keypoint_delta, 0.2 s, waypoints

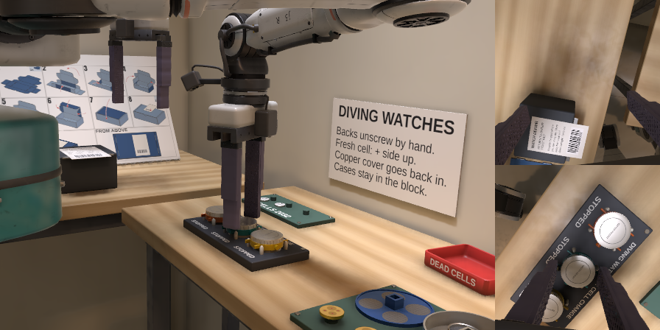R -1 233 761, 0 100 0, 47 0 88, 53. L -218 97 1093, 0 100 0, 78 0 -62, 128. Base. Camera 277, 1 20 98, 100 -3 0

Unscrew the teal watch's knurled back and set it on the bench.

R500502500519500535481500465 L500500500 B500500500
